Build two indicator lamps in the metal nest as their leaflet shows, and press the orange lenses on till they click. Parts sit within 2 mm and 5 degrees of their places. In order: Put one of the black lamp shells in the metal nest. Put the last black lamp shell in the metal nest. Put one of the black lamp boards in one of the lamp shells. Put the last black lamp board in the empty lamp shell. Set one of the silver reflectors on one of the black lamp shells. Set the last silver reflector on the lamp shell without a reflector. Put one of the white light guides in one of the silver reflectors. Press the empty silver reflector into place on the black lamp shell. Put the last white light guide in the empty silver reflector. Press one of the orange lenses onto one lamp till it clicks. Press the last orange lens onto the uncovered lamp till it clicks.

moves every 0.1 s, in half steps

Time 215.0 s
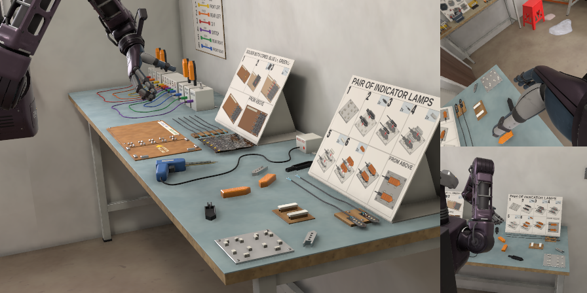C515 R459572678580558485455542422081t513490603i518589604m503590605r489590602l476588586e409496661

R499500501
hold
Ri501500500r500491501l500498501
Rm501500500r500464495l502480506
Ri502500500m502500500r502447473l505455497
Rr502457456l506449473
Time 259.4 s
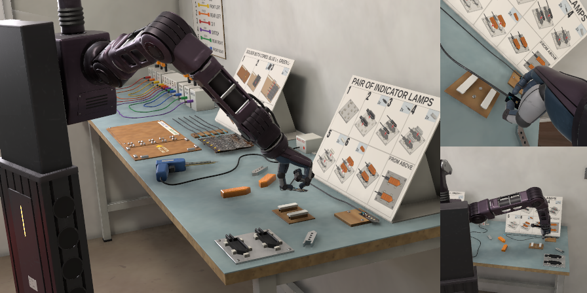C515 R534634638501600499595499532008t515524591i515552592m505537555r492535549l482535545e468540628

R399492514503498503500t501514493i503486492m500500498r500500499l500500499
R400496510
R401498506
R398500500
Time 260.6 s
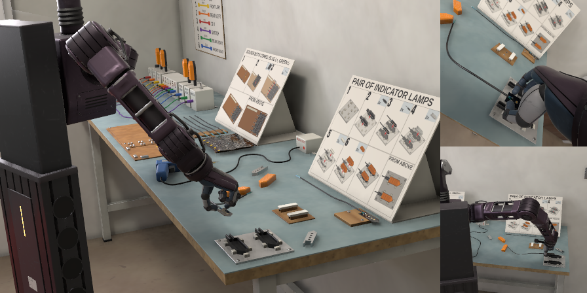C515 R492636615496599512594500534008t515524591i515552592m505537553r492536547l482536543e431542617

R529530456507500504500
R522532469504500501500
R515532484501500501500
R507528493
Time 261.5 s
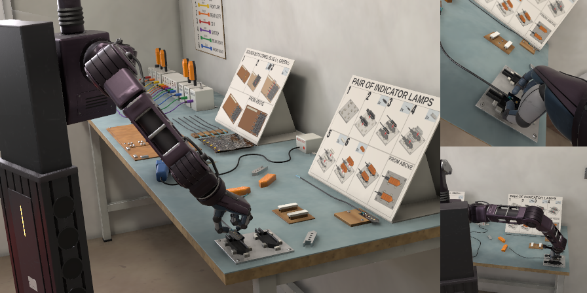C515 R496645609494599516594500534008t515524591i515552592m505537553r492536547l482536543e440554615

hold
hold
R501500501
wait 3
R500502506509500505500
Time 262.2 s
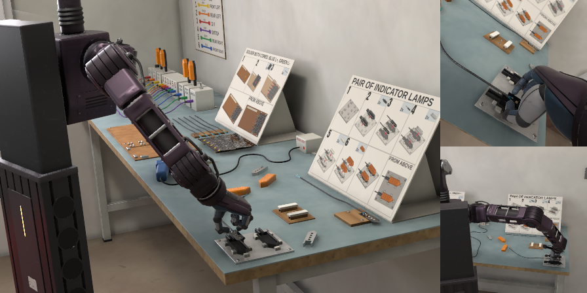C515 R497645609494599516594500534008t515524591i515552592m505537553r492536547l482536543e440554615

R502508507517500508500
R502510507522500509500
R500510506520500507500
R500504506512500505500
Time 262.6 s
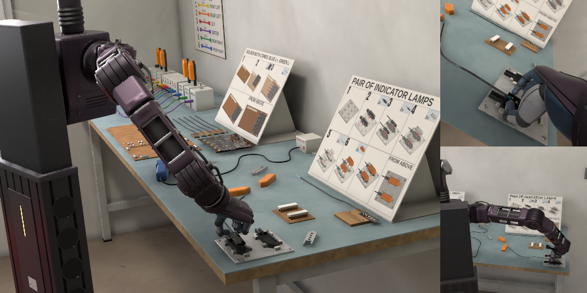C515 R497647610489595530594501534008t515524591i515552592m505537553r492536547l482536543e445559616

hold
hold
hold
R499500504501500501500
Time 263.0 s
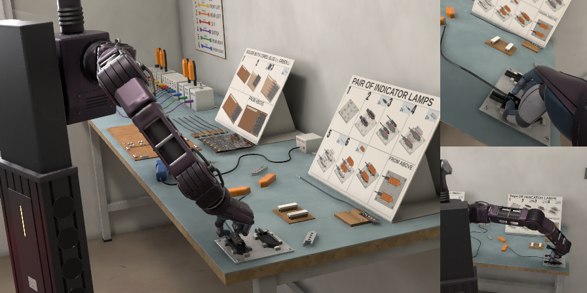C515 R497647610488594531594501534008t515524591i515552592m505537553r492536547l482536543e445560616

R499502504
R500504503501498501500
R500504503
R500504503
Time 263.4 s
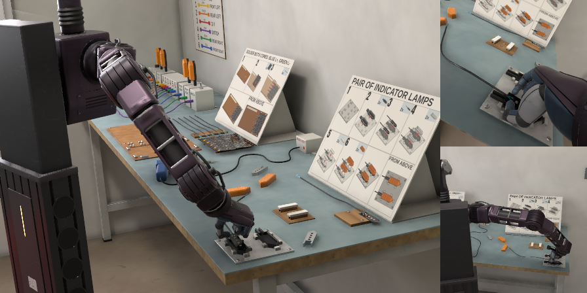C515 R497648610486594533594501535008t515524591i515552592m505537553r492536547l482536543e446561616

R499504501497500500500
R500504500496500499500
R500504500496500499500
R501502501496500499500
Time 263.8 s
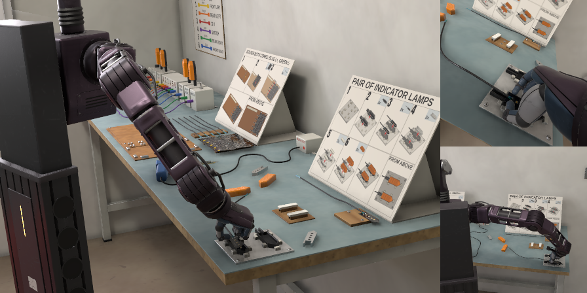C515 R497650610487594530594502535008t515524591i515552592m505537553r492536547l482536543e446561616

R500500503496500499500
R499502501497500497500
R499502501499500499500
R500500503
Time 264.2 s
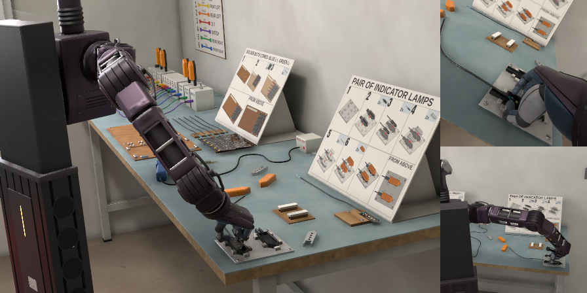C515 R497650609488595529594501535008t515524591i515552592m505537553r492536547l482536543e445562616

hold
hold
hold
Rt500508497i501493497
Rt501500500i500499500
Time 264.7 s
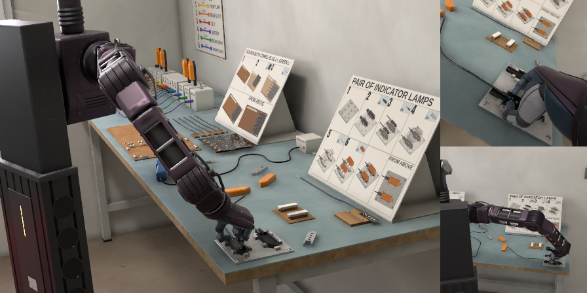C515 R497650610488595529594501535008t515524591i515552592m505537553r492536547l482536543e446561616

Rt500498500i500502500
Rt500495500i500505500
Rt499494500i499507500m500500502r500500501l500500501
Rt499497500m500500505r500500503l500498504
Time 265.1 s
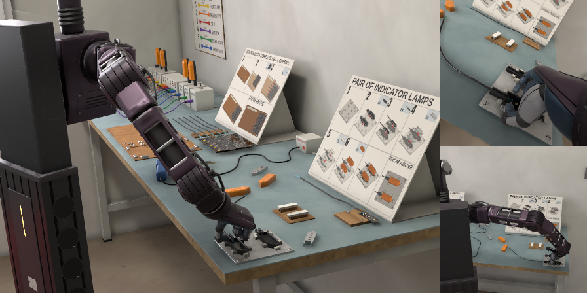C515 R497650610488595529594501535016t514519591i514557592m505537555r492536548l481535543e446561616

Rm500500505r500499504l500499503
Rt500501499i500501499m500500505r500498506l501498504
Rm500499504l500500502
Rr500499503
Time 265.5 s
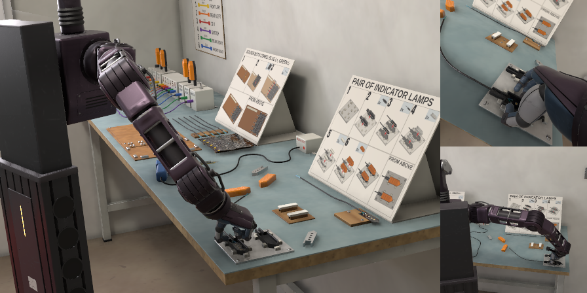C515 R497650610488595529594501535016t514520590i514559591m505537560r492534553l482533548e446561616

Rm500500502l500500501
Rr500500501l501499502
Rl501499502
R500488503t498491500i499508500
R500468503
R499444507499500499500t499493500e484456499
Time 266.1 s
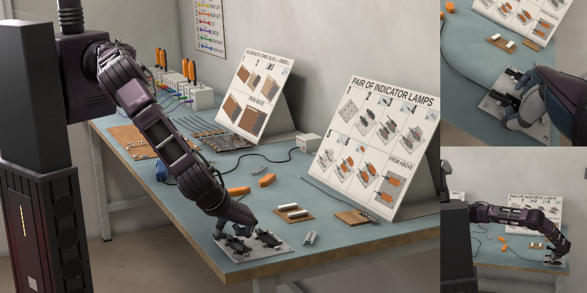C515 R497647609488595529594501535025t513514590i513565591m505537562r492534555l482533550e445559616

R501420514497500497500e475436501
R501402525490502493500
R503392545478502486500
R508398566466502475500
